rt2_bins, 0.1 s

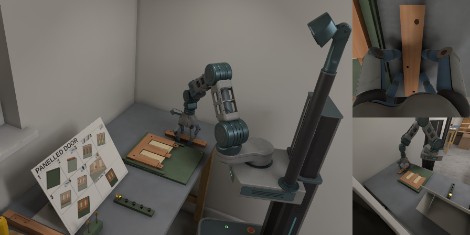R 398 -250 822, 0 0 -100, -89 -46 0, 74, tips 0 -47 157, 47 0 157, 0 46 157, -46 0 157. Base. Camera 418 1279 1850, 3 -86 -51, -99 -9 10

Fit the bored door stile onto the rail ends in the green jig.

0 128 128 127 128 128 128 153 128 128 128 128 128 128 128 128 128 128 128 128 128 128 128
